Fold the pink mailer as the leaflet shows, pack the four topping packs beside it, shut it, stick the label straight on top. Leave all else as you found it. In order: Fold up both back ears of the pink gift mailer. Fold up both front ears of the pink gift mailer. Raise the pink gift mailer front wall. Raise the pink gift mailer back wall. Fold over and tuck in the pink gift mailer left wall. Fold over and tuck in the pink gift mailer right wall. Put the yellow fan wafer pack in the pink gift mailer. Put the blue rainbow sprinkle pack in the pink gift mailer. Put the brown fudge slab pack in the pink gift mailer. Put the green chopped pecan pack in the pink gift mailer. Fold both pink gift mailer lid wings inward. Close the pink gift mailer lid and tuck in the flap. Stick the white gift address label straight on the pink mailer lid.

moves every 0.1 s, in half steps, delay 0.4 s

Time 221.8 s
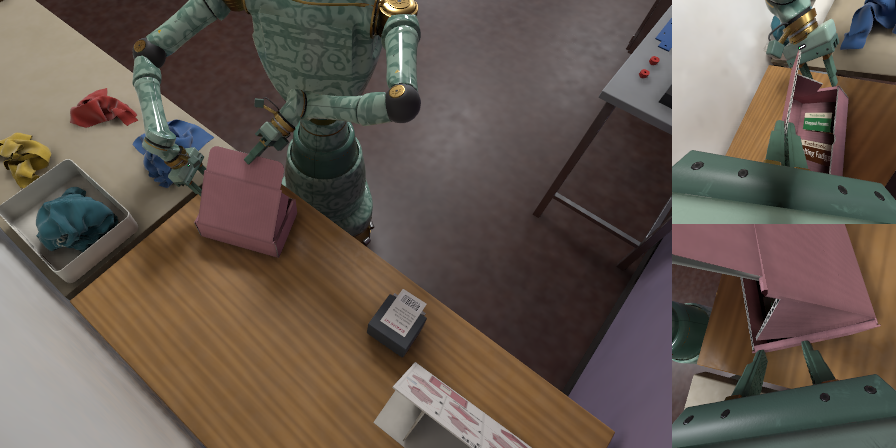C560 R401816461546588486471500404049e360752537 L436778459430553453519578560002e538722460

L498510494463500512500e489548509
L498510494461500512500e491550511
L498510494461500512500e489546513
L498510494463498512500e487542513
L499510492463498512500
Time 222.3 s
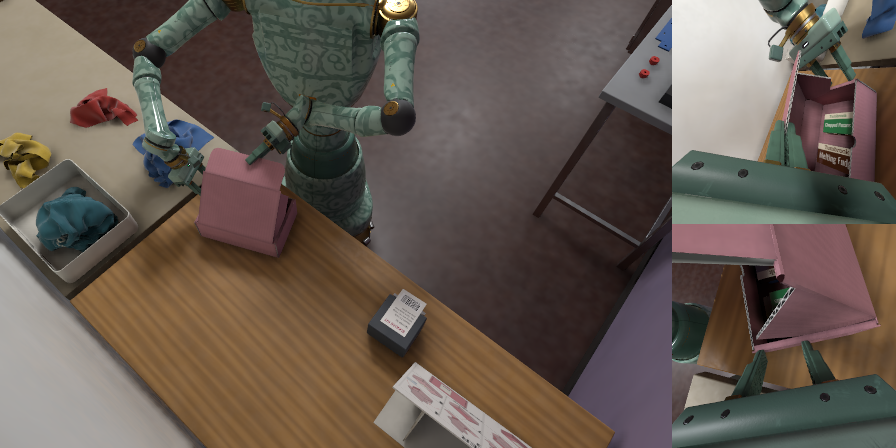C560 R401816461546588486471500404049e360752537 L436781459426530440510594534003e537735461

L499510490463498512500
L499512492463498512500
L497510490465498512500
L497510490465498510500
L497510490465498510500e477530515
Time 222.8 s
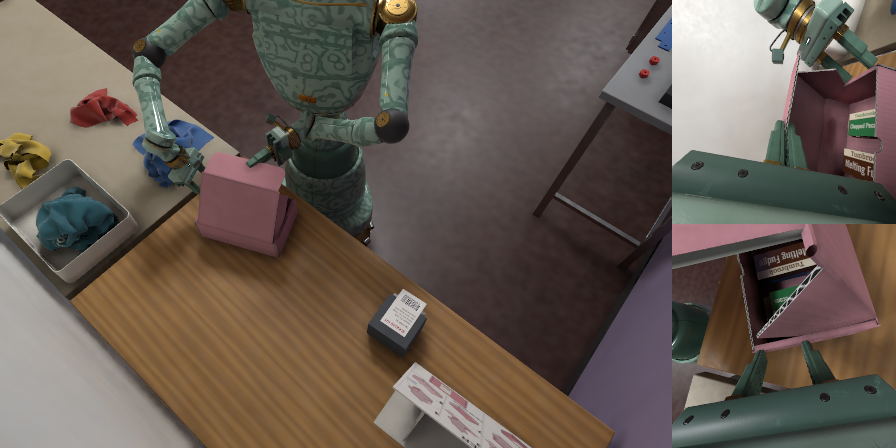C560 R401816461546588486471500404049e360752537 L436784458424502435501600502003e535746464

L497512490463498512500e475530518
L497510488463498512500e475532520
L497510486463498512500e475532522
L498506494480498507500e487520513
L502498504508498499500
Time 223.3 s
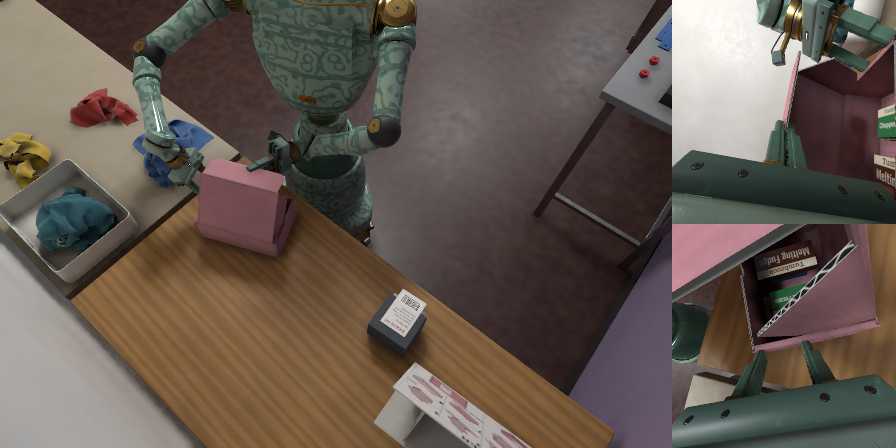C560 R401816461546588486471500404049e360752537 L435787456425475439491595471003e530755468

L505492514531500492500
L505490516535500490500
L505490514535500490500
L503492512535500490500e517472485
L503492512537500490500e515468485
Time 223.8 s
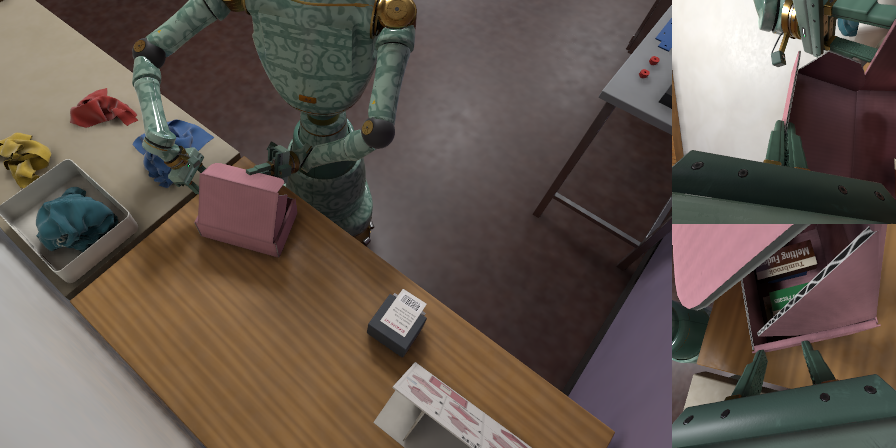C560 R401816461546588486471500404049e360752537 L435788455426466441489591461002e527760471

L503494512537502490500
L503494508529502492522
L502498504
hold
hold
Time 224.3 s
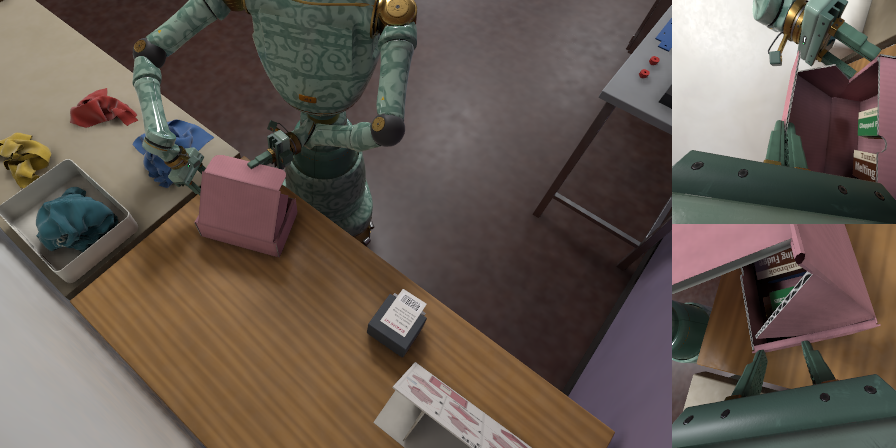C560 R401816461546588486471500404049e360752537 L436786460425495434499600494002e533753467

L501498510502504500503
L508492529508512499500
L513488543512518499503
L515486547512520499500e519470489
L510490537508516499500
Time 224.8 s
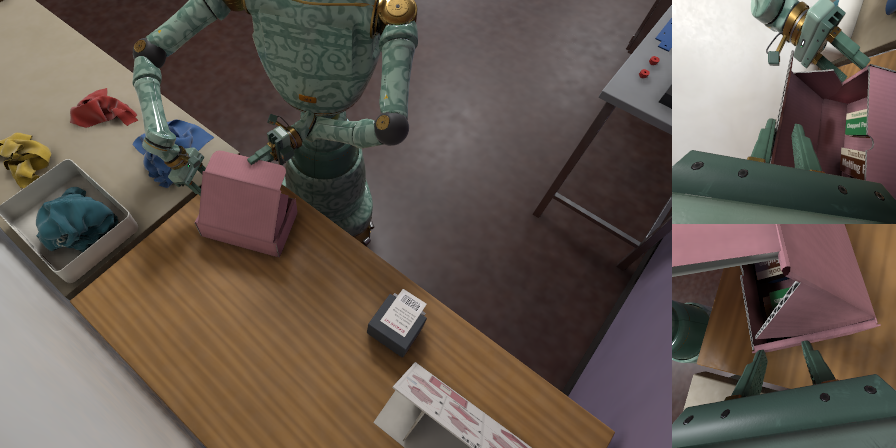C560 R401816461546588486471500404049e360752537 L437785461424503435501600503027e535750465

L505494516504508498500
hold
hold
hold
hold
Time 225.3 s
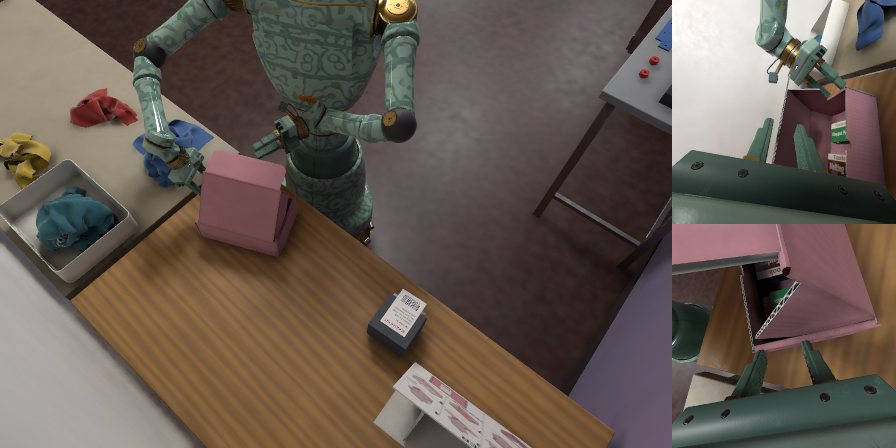C560 R401816461546588486471500404049e360752537 L440782471416509446503599511030e539745463

hold
L496502498
L496502496
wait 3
L497462488516498495514
L493430478529498492521e513422483
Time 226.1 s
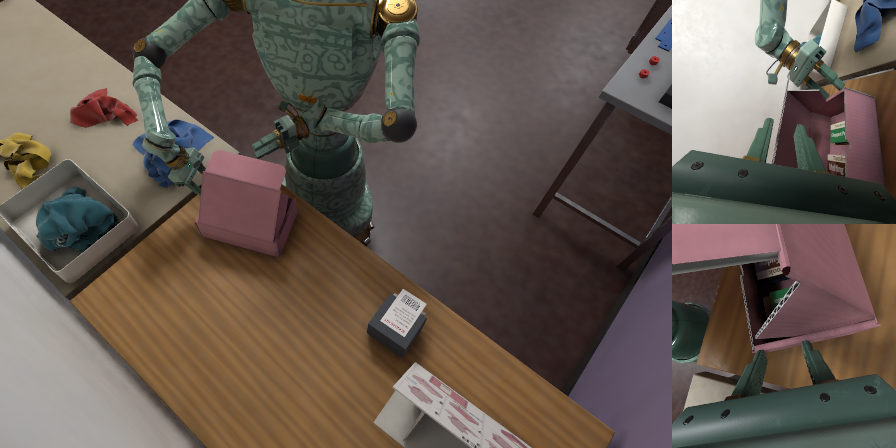C560 R401816461546588486471500404049e360752537 L440782471416509446504599511030e539744463

L489430477529498490500
L485458477523496491507
L476486466519492491500
L471504458515488491500
L474514470510488493500
L481522491506488494503e464506502
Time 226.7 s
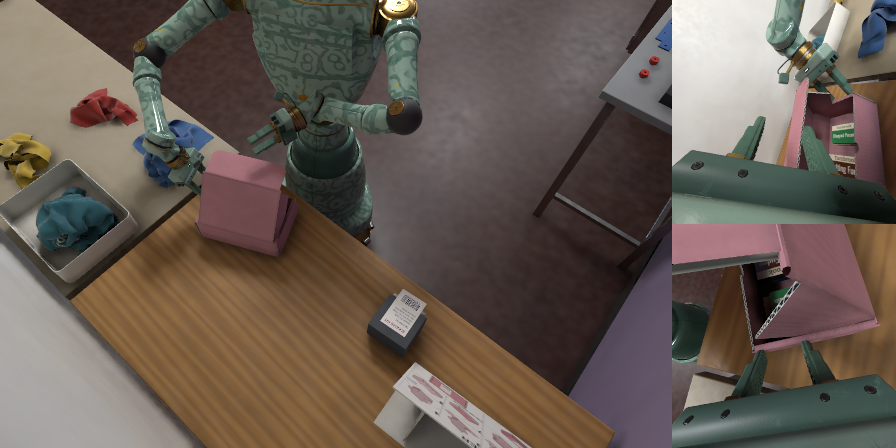C560 R401816461546588486471500404049e360751537 L439772467418521447508596526051e541733461

L490532505504490494500
L495540514502492494500
L499542518
L503544516500498500504
L503544514
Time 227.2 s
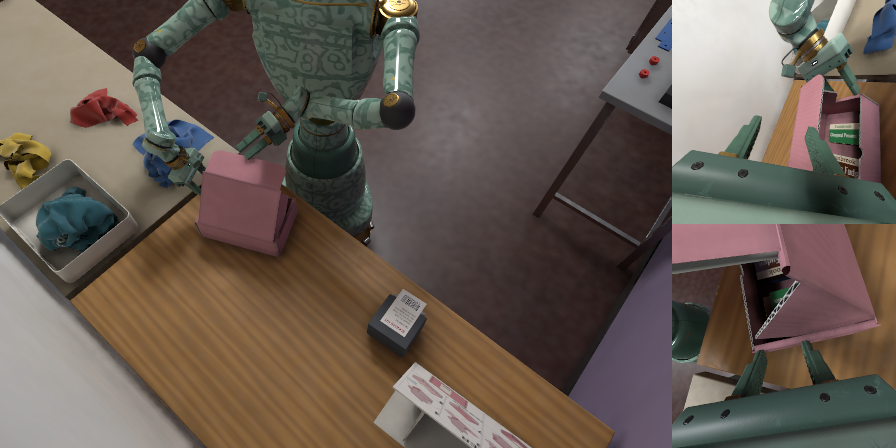C560 R401816461546588486471500404049e360752537 L433772461424532443511592538061e535729461

L501544510500500500503e493530508
L500544502e492522505
L497544490e494518506
L495542480e496516504
L492538471e494510504
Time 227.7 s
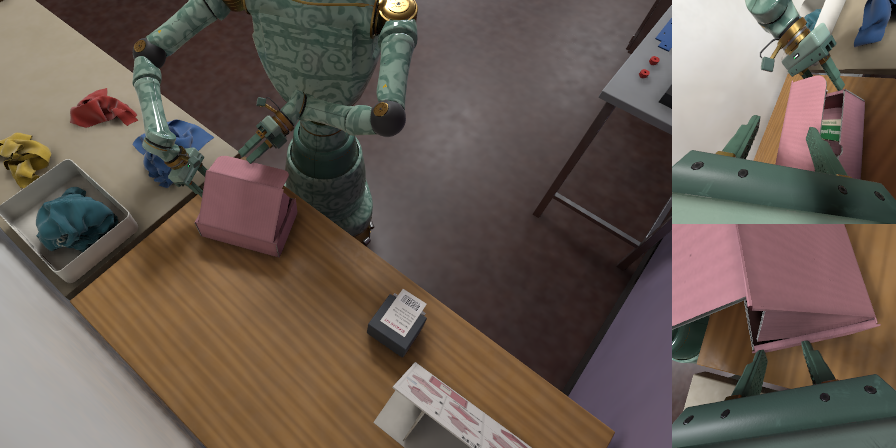C560 R401816461546588486471500404049e360752537 L433783465427534441511591539065e531738462

L492538469e494510504
L492536467e494508504
L492530467e492506503
L492526467500498498488
L495524480
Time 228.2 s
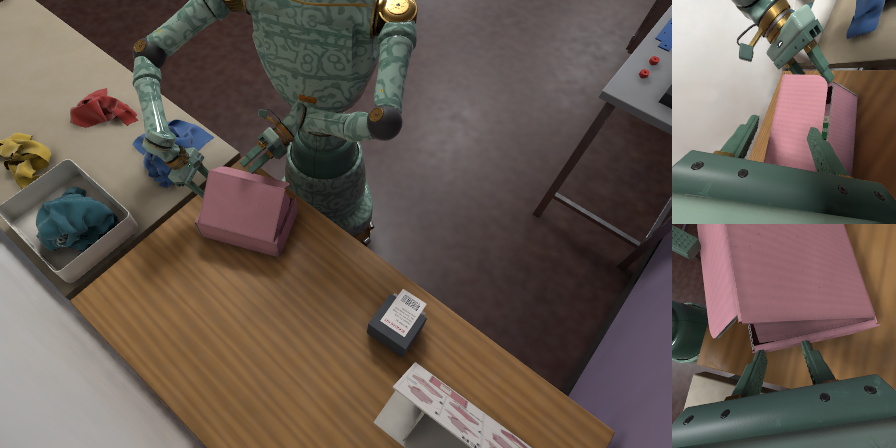C560 R401816461546588486471500404049e360752537 L432794463427534441511591539068e529743463

L501528492500500500483
L502530502498500500500
L502530504
L500520502
hold
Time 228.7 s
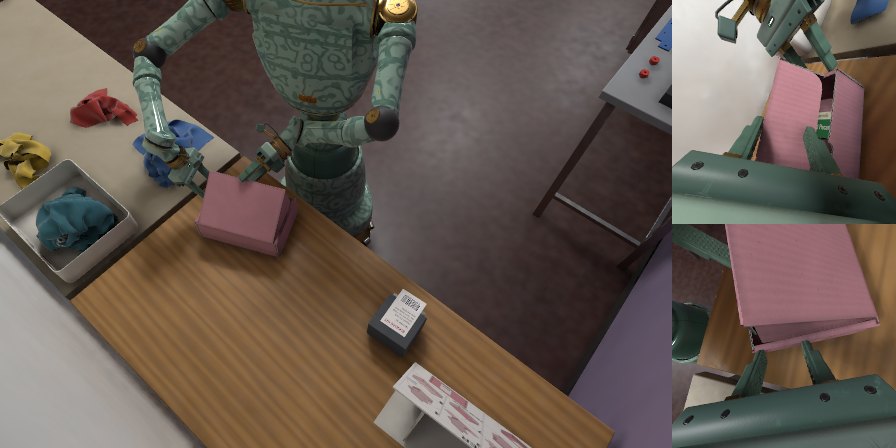C560 R401816461546588486471500404049e360752537 L430801457427535441511591539056e528745464

L498502496
hold
L498502496502500498503
L502508504514500495500e496484496
L503514512527500492503e499478492
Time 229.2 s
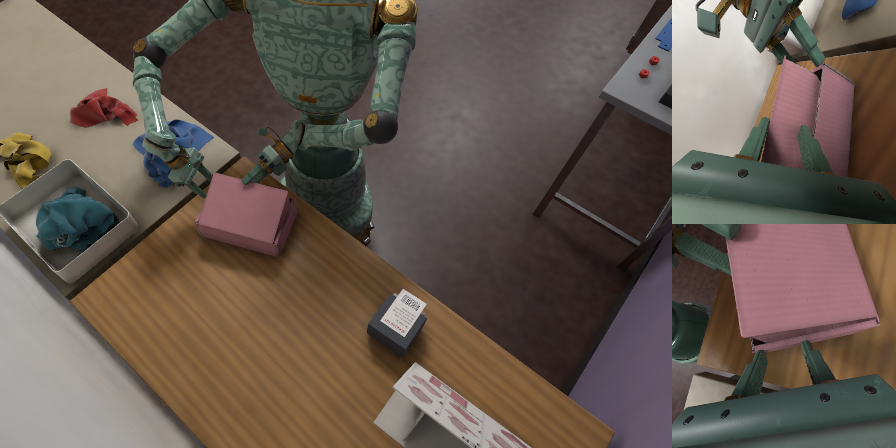C560 R401816461546588486471500404049e360752537 L431806459427534441511592539041e528749466

L505522518533498490500e499478492
L505530518535500490503
L503534516529500492500
L503538512523500491500
L501540508516500493500
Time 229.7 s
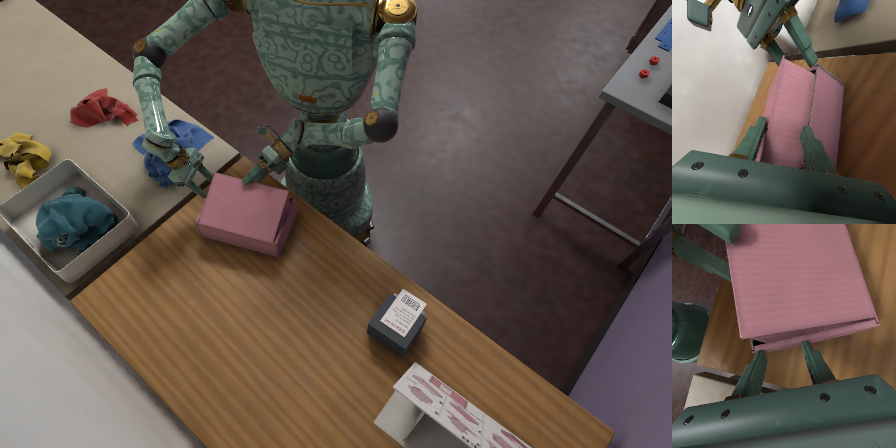C560 R401816461546588486471500404049e360752537 L431808460429544445515586549048e527747465

L502534504510500497500
L500528502
L500522500
hold
L500504498
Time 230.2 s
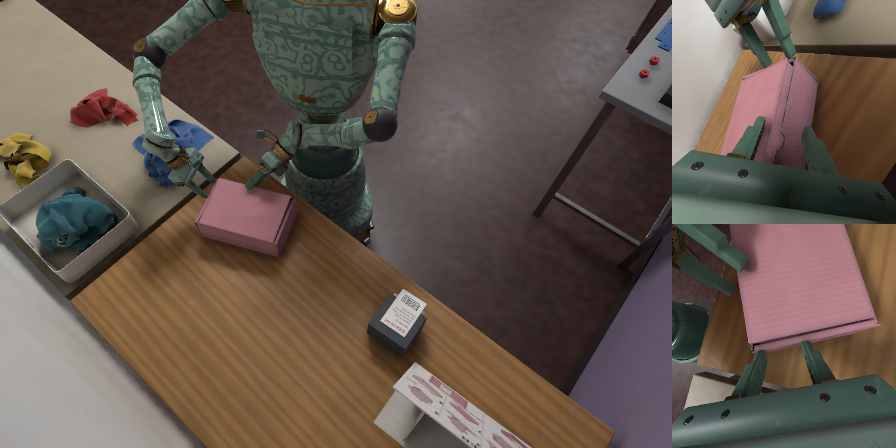C560 R401816461546588486471500404049e360752537 L432817464432558456519573566052e527746465

hold
hold
R498500502 L502480506e500480494
R496482504 L505456512e503466488
R492458503500498502500 L505436516e507458486
R488440505 L505432520e507460488
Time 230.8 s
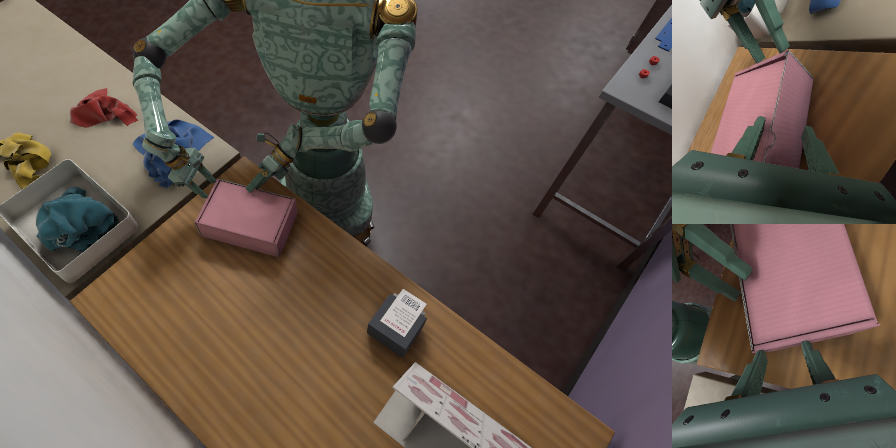C560 R401816461546588486471500404049e360752537 L432820464432559456519572566052e527749466

R484430505 L505424520e507454488
R482432507 L505426518e505452488
R486454505 L503452512
L500480504
L500498500
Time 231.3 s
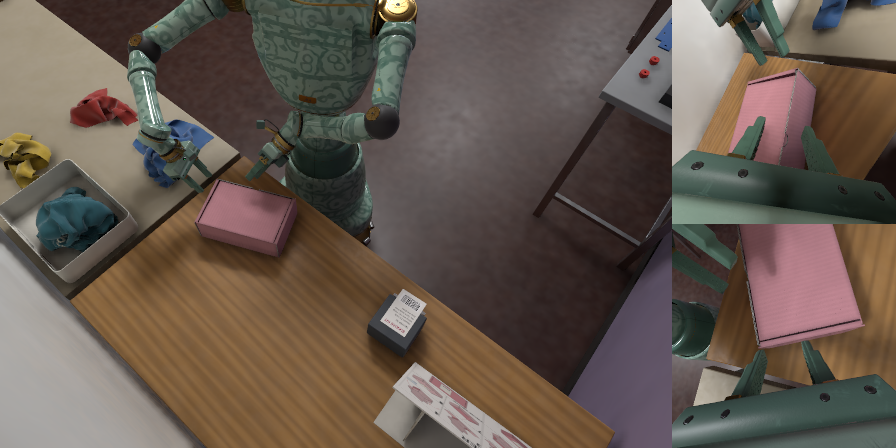C560 R399807462545588487472500404049e358748538 L434807468432559456519572567051e528741463

hold
hold
hold
R502500500 L500498502
L502498502
